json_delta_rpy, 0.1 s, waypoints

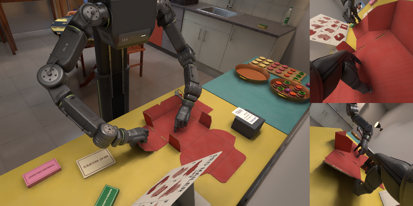R 472 -229 52, 8 39 -92, 16 90 40, 23, tips 15 15 90, 13 64 92, 5 37 63, -8 34 56, -18 33 50. L 484 4 14, 1 -1 -100, -37 93 -1, 47, tips 10 2 104, 12 -77 105, 5 -37 63, -8 -34 56, -18 -33 50. Base. Camera 916 -618 718, -56 57 -61, 66 74 8

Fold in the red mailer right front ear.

{"right": {"position": {"x": -3.6, "y": 39.3, "z": 9.1}, "rotation": {"roll": -8.9, "pitch": 1.9, "yaw": 3.9}, "grip": 0.21, "thumb": {"thumb_x": 1.5, "thumb_y": 6.6, "thumb_z": -1.4}, "index": {"index_x": -0.1, "index_y": -0.1, "index_z": 0.0}, "middle": {"middle_x": 0.1, "middle_y": -0.5, "middle_z": -0.6}, "ring": {"ring_x": 0.0, "ring_y": -0.7, "ring_z": -0.6}, "little": {"little_x": 0.2, "little_y": 0.1, "little_z": 0.0}}, "left": {"position": {"x": -1.8, "y": 0.4, "z": -10.7}, "rotation": {"roll": 0.3, "pitch": 0.4, "yaw": -0.5}, "grip": 0.39, "thumb": {"thumb_x": 2.5, "thumb_y": -6.7, "thumb_z": 0.6}, "index": {"index_x": 2.6, "index_y": -4.3, "index_z": 0.0}, "middle": {"middle_x": 0.5, "middle_y": -0.2, "middle_z": -0.8}, "ring": {"ring_x": -0.1, "ring_y": -0.5, "ring_z": -0.1}, "little": {"little_x": 0.2, "little_y": 0.0, "little_z": 0.0}}, "base": {"forward": -0.1, "left": 0.1, "turn_left": 0.0}}
